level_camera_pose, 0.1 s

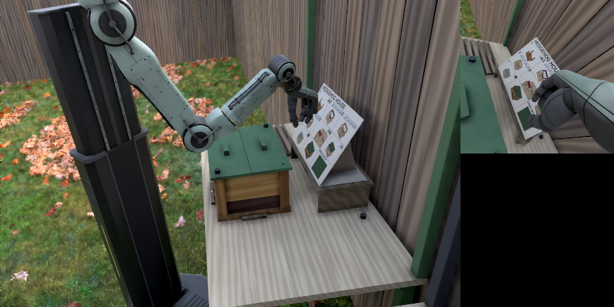R 211 554 1193, -1 100 0, 74 1 67, 31, tips 19 31 149, 31 81 150, 9 82 150, -13 49 79. Base. Camera 897, -5 49 87, 100 9 0
R553639548499600500574501567031t500500500i500500500m500500500r500500500 B500500500

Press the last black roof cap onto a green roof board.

R563636541500600500576500565031i499501501m500501500r500499500
